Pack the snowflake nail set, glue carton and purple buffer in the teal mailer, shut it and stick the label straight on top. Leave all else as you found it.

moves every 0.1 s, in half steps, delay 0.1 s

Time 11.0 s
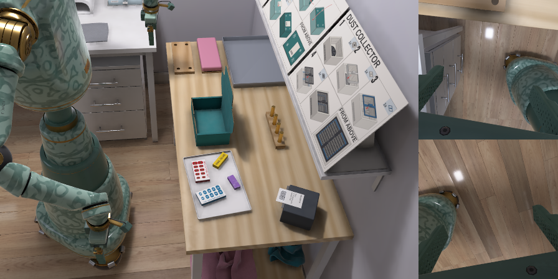C548 R435812420500600500500500400110e377713422 L452785661500600500500500400110e386708679

hold
B503501506
B509503521
B515506537
B519507544
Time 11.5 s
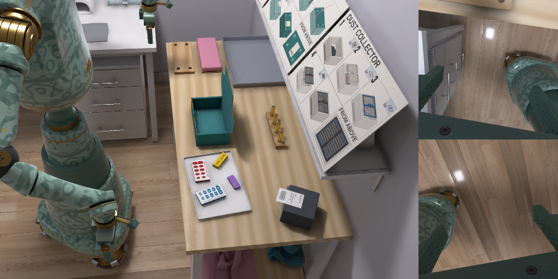C548 R442812423500600501504501400110e382713423 L449785664500600501504501400110e384708679

B518507540
B511504525
hold
hold
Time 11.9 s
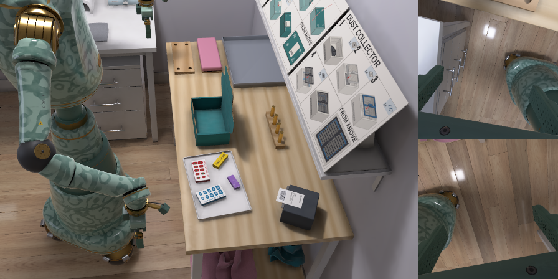C548 R460812433499600500513500401110e403713427 L445785674499600500513500401110e377708683

hold
hold
hold
hold
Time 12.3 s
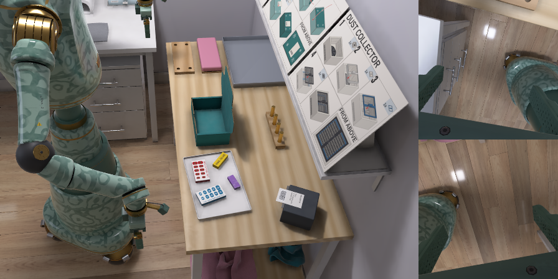C548 R460812433500600500513500401110e403713427 L445785674500600500513500401110e376708683

hold
hold
hold
hold
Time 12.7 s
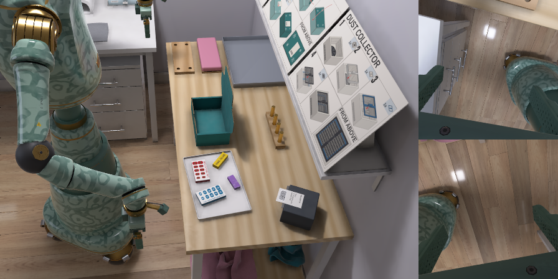C548 R460812433500600500513500401110e403713427 L444785674500600500513500401110e376708683

R532500529500496497495 L523506481498514494492
R565502557502490496490 L546512461496528491485
R582502572501488494500 L559518451495534489500
R584502570501488494494 L560518453495534486492
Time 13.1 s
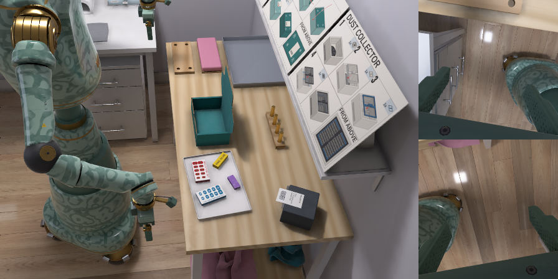C548 R468813441502600501518501402100e406717431 L451787669504600498500498400095e379712681

R582500572501488494500 L556516451495534486500
R580500571501488494495 L553514450495534486493
R580500571501488494500 L556514451494536487500
R581502570501488494495 L556516451492536486492
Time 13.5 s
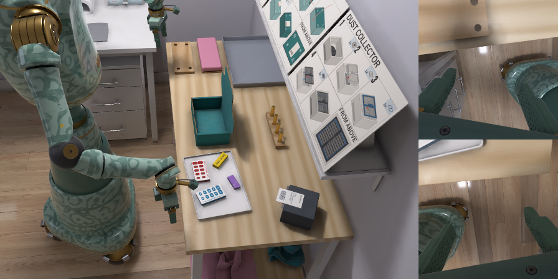C548 R486813456505600502527501404089e417725441 L463790659512599492474496403080e386720674

R581502570501488494500 L556516451494534485500
R580500571501488494495 L556516451495534486493
R578500570500488493500 L556514451495536486500
R580500571501486492495 L555514449495536486493
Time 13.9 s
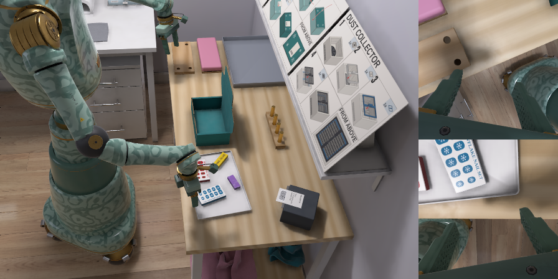C548 R503813471508600504535501406079e431730455 L475794648518597484450495414065e394726668

R581500570503488493500 L553516450495534486500
R575500565501490494500 L554514452495534486492
R546500541499492496500 L554514452494534487500
R516498516 L551512454494530487500
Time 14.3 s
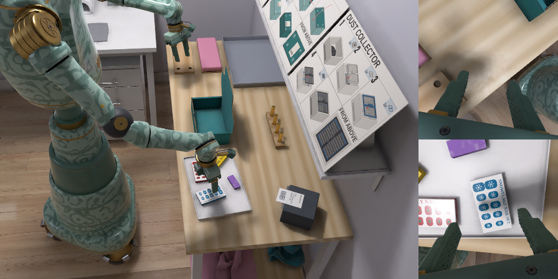C548 R518814486512599506543500410074e446728472 L487798638522594475429498430050e404730660

L530506469497518492500
R498500497
L500500500500500497500
L500500503
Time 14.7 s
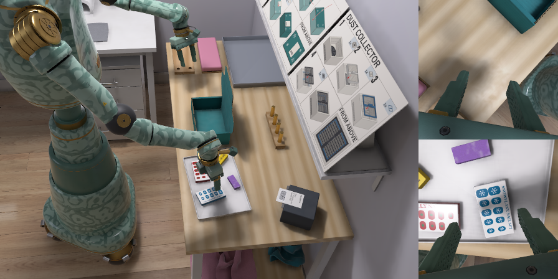C548 R519814486513599506544500410074e448727475 L493799633523593470421500439050e411730654

L498500501500500500500
hold
hold
hold
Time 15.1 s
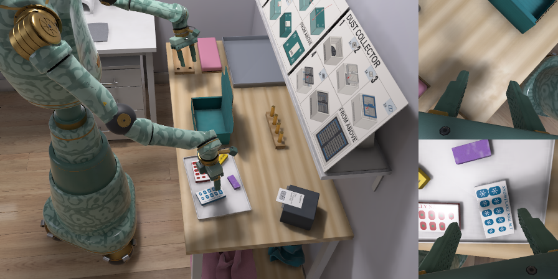C548 R519814486513599506544500410074e448727475 L493799633523593470421500439050e410730654

R500498500 L500498500
hold
Re497508492 Le497508500
Re494514487
Re492520486 Le496514508
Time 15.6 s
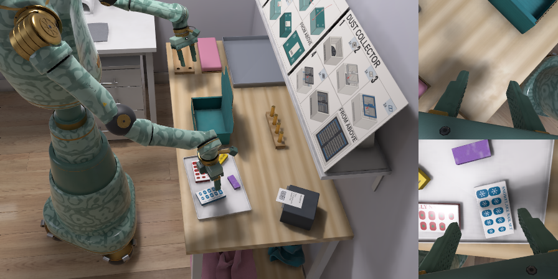C548 R519814486513599506544500410074e448727474 L493799633523593470421500439050e410731654

Re492520486 Le497514510
R498498501e493524483 L498498501e498518511
Re493526480 Le496520512
R500498500e493528480 Le498522514
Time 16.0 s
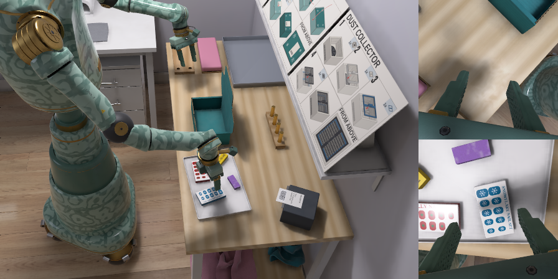C548 R519814486513599506544500410074e446732471 L493799633523593471421500439050e410734656

Re493530480 Le499524516
Re495532479 L500498500e499524516
Re495534479 Le500526517
R500498500e498534480 Le500528517
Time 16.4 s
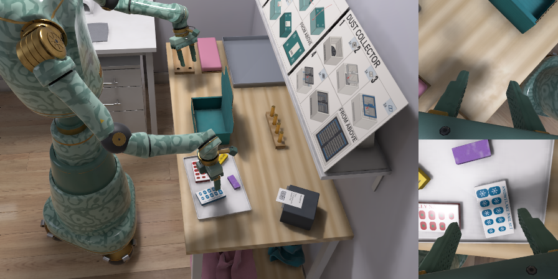C548 R519813486513599506544500410074e445738466 L493799633523593471421500439050e409739659

Re498536480 Le501530519
Re498536480 L500498500e503530518
Re499536481 Le503530518
Re502536482 Le503528518
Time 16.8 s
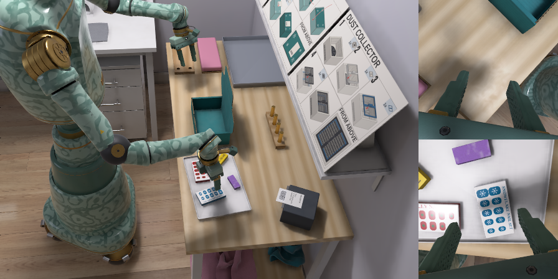C548 R519813486513599506544500410074e444746462 L493799633523593471421500438050e409745663

Re503534483 Le505528518
Re505534482 Le505526518
Re506534484 Le505528518
R500498500e506534484 Le507528517
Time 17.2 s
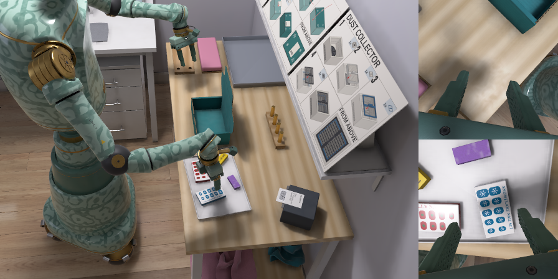C548 R519813486513599506544499410074e444753458 L493799633523593471421500438050e410751667

Re508532484 Le507526517
Re508530484 Le508524519
R498500501e508530484 Le509524516
Re510530486 L498500501e509524516
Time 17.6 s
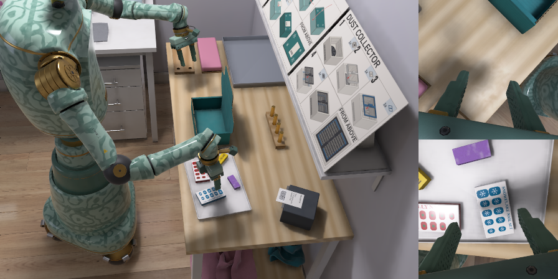C548 R519813486513599506544500410074e446760454 L493799633523593471421500438050e412757670

Re510530486 Le509524516
Re511528485 Le512524516
Re513528484 L499500498e512524516
Re514528485 Le512524516
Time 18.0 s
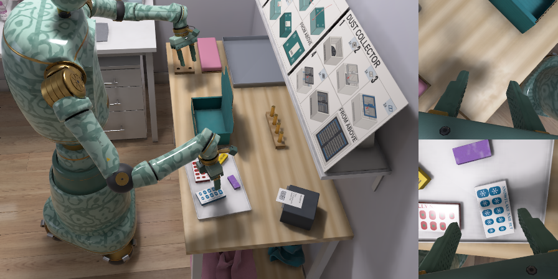C548 R519813487513599506544500410074e448767451 L493799633523593471421500438050e414762674

R500500500e514526485 Le513522515
Re514524485 Le513522515
Re512520486 Le512518514
Re510516490 Le510514510
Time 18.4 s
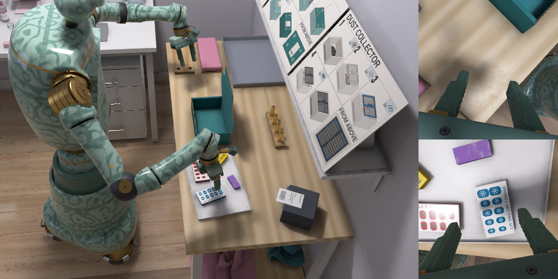C548 R519813486513599506544499410074e450772448 L493799633523593471421500438050e416767677

Re510514493 L498500501e509512509
Re508512494 Le507512507
Re507510495 L500502500e506510505
R500502500 L500502500e505506504
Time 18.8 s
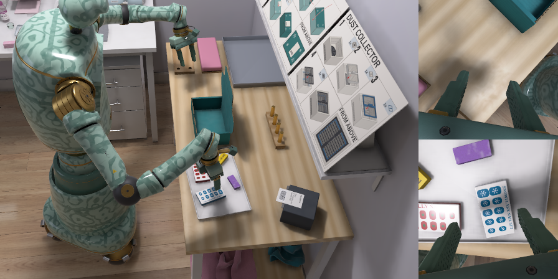C548 R519813486513599506544500410074e452775446 L493799633523593470421500438050e418770679

Le503504505
hold
hold
hold
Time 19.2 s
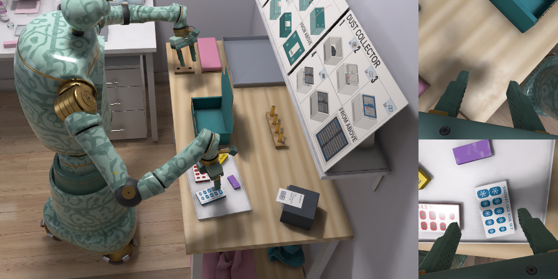C548 R519814487513599506544500410074e453777445 L493799633523593470421500438050e419771680

hold
hold
R499530498501502502500
R496556498
R497544500
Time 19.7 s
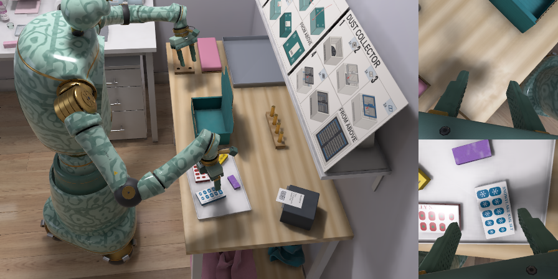C548 R519816486512599506544500410074e453778445 L493799633523593470421500438050e419771680

hold
hold
hold
R498520490
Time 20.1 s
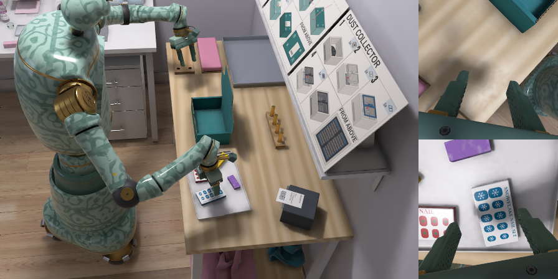C548 R519821486512599506543500410074e451780446 L493799633523593470421500438050e419771680

R497542482500502500500
R497548485
R499542491
R499528496
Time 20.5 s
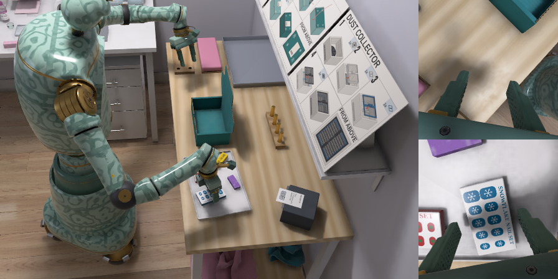C548 R519829484512599506542501409074e449783447 L493799633523593470421500438050e419771680

R499516498
hold
hold
hold
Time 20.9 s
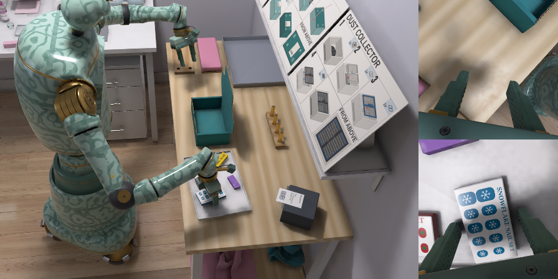C548 R519833483512599506542501409074e448784447 L493799633523593470421500438050e419771680

R498500501500502500497
hold
hold
R500498500500500500497
hold
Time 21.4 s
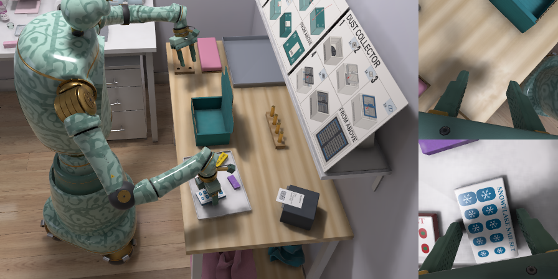C548 R519833483512599506542501409071e448784447 L493799633523593470421500438050e419771680

R500500500500500500497
hold
R499498498500500500497
R499498498
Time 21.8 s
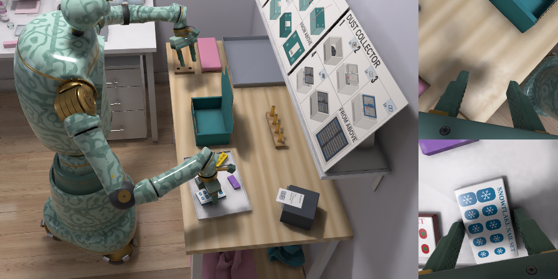C548 R519833483512599506542501409065e448784448 L493799633523593470421500438050e419771680

R500498500500500500497
R498500501
R498500501500500500497
hold
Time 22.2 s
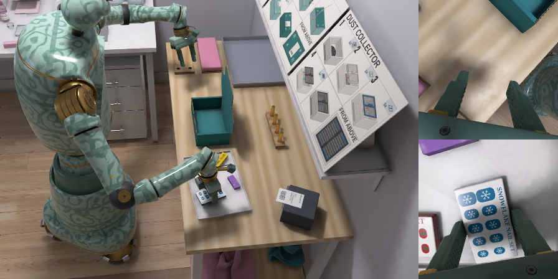C548 R519833483512599506542501409059e448784447 L493799633523593470421500438050e419771680

R500498500499500498497
hold
hold
R499500498
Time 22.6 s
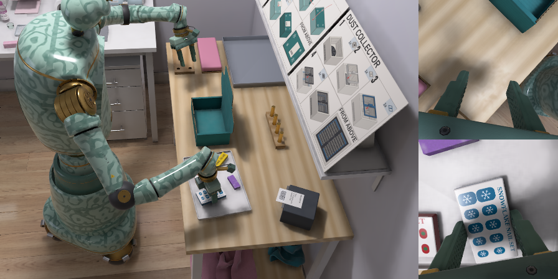C548 R519833483513599506542500409055e448784447 L493799633523593470421500438050e419771680

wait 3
R500464500
R500428503
R497418517500502500500e522472489
R492430537501504502500e526480502
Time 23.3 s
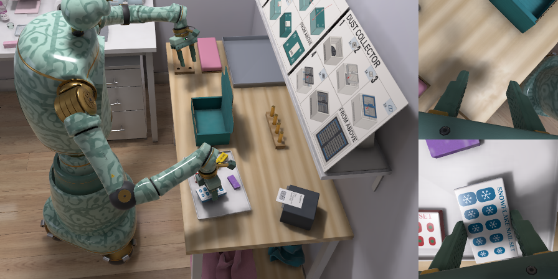C548 R519825483513599505542500409055e449781445 L493799633523593470421500439050e419771680

R488444567501508502500
R486458591500512500500
R482468603500512500500
R482476606500512500500
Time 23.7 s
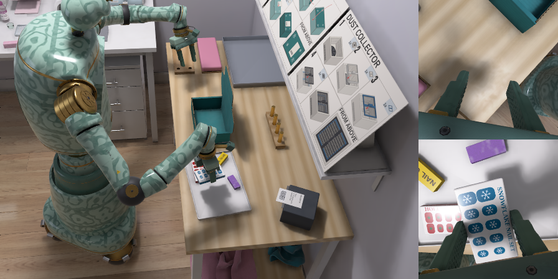C548 R516814496513599505536500407055e456778448 L493799633523593470421500438050e419771680

R482484606501512502500e548502557
R483490608501512502500e543506565
R485494606502510499500e541502569
R487496607502510499500e539500573
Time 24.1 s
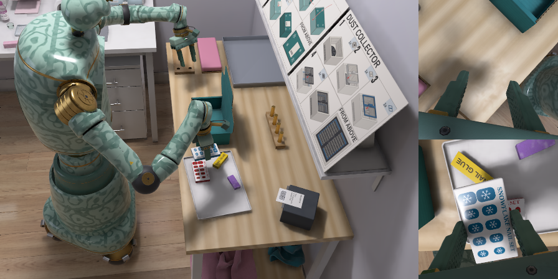C548 R512810519513599504528500404055e466777460 L493799633523593470421500438050e419771680

R491500602500510500500e538500578
R495502601500510500500e533500582
R495502601502510499500e526498585
R495502601502510499500e519498587
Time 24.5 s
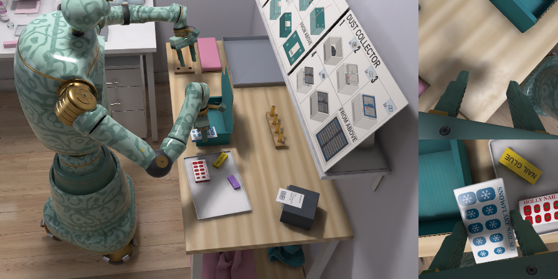C548 R510810541513599502520499402055e474777477 L493799633523593470421500438050e419771680

R494502599502510499500e515496590
R495502594503510500500e509496586
R497500558
R498500521502502499500
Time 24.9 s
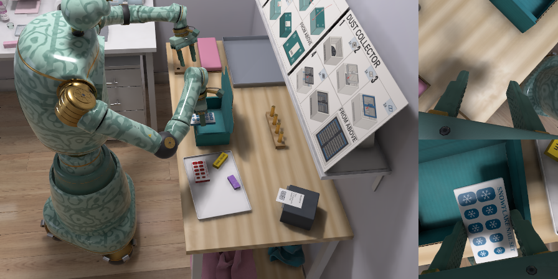C548 R509811562513599501513500401055e477776496 L493799633523593470421500438050e419771680

hold
hold
R522502517
R543506533
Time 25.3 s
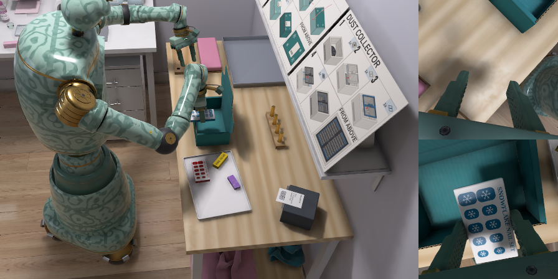C548 R509811565514599502512500401055e477776498 L493799633523593470421500439050e419771680

R549512539
R543522533
R528542519
R513562508
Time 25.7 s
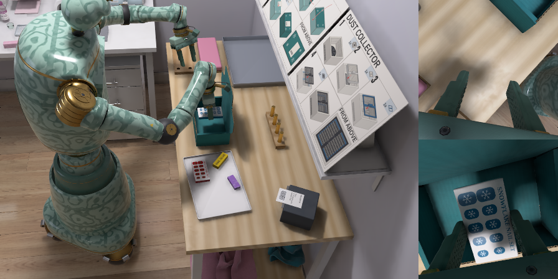C548 R518814572513599501512500401055e477774509 L493799633523593470421500438050e419771680

R504572502
R501568502
R500552500
R499536498
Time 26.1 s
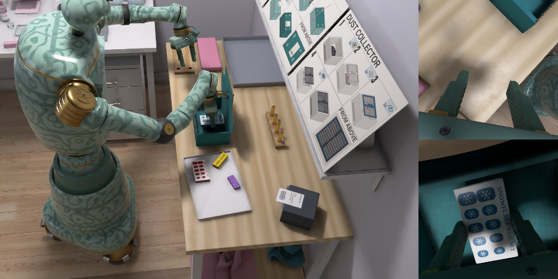C548 R520828574513599502512500401055e474778512 L493799633523593470421500438050e419771680

R499518498
R499506498500502500510
hold
hold
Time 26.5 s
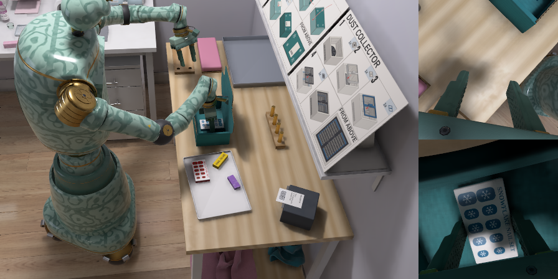C548 R519833574513599502511500401066e472780512 L493799633523593470421500438050e419771680

hold
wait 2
R497472500
R494444499
R490420500
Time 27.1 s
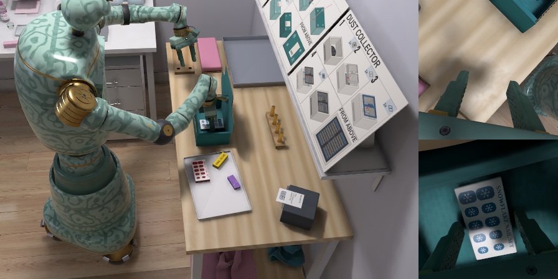C548 R519829573513599502511500401065e473779512 L493799633523593470421500438050e419771680

R482410495500498500500
R478420476500492500500
R477440453500484500500
R478466427498476501500
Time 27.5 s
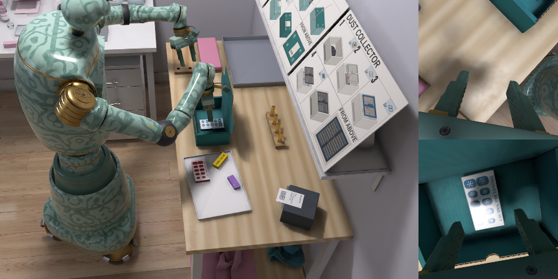C548 R516813570514599503515500401065e476776507 L493799633523593470421500439050e419771680

R477484408498470501500
R476494400500468503500
R477496398500466503500
R488498403498464501500e473512414
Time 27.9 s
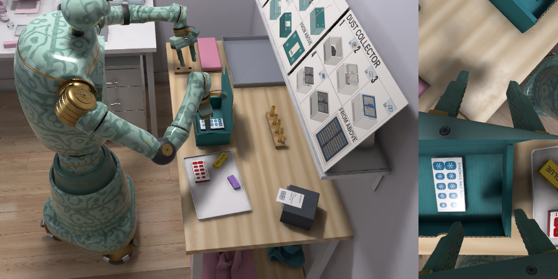C548 R511809551513599506536500407065e475778488 L493799633523593470421500439050e419771680

R501500411498464501500e472512432
R523502428498466501500e480508458
R544504447498464501497e488506484
R547508467498464501500e496506505
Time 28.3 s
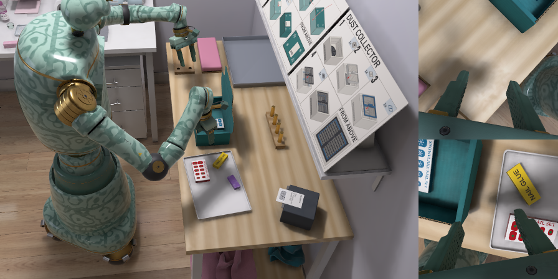C548 R514809534511599509559500419065e470780473 L493799633523593470421500438050e419771680

R543510482500464500497
R539512490500464500500
R536516489499466498497
R528524488499474498500
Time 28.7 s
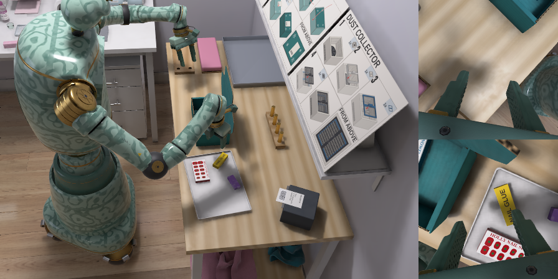C548 R524812530508599511578501438056e470781476 L493799633523593470421500438050e419771680

R520536483499484498497
R513546476500492500500
R508552473500496500497
R503536480
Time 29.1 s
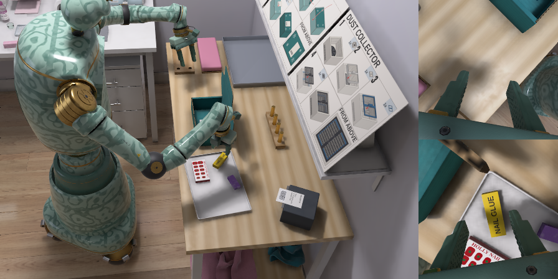C548 R528821526506599512584501447050e469783477 L493799633523593470421500438050e419771680

R500512493500500497497
R499498498
R500498500500500500497
hold
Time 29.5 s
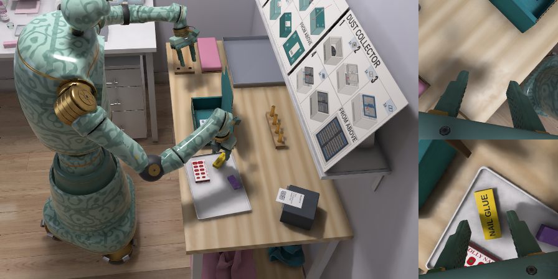C548 R528824524507599512585500447044e467785476 L493799633523593470421500438050e419771680

R498498501
hold
R497500500
R500514500500502500500e493512507
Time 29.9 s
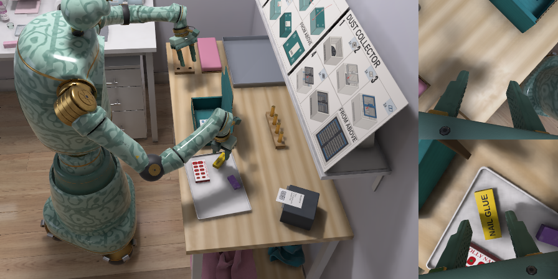C548 R528824524507599512585501447044e467785476 L493799633523593470421500438050e419771680

R500528500500504500500
R500536500
R499534498499502498500
R497526500
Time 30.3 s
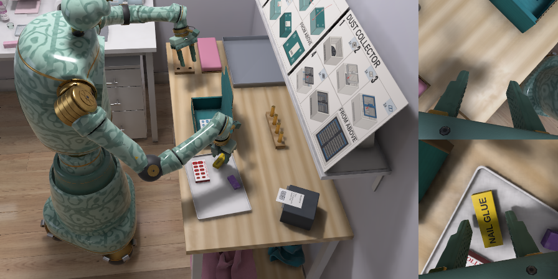C548 R528830524507599512584501445044e466788478 L493799633523593470421500438050e419771680

R498514501
R500506500
hold
hold
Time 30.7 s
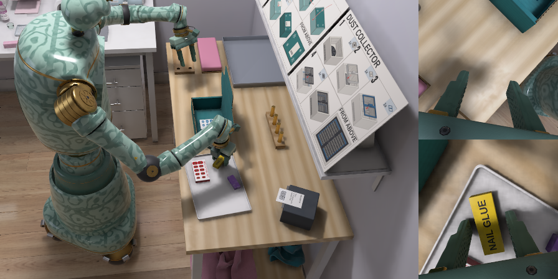C548 R528833525507599511584500445044e465789478 L493799633523593470421500438050e419771680

R499498498500500500497
hold
R500498500500500500497
hold
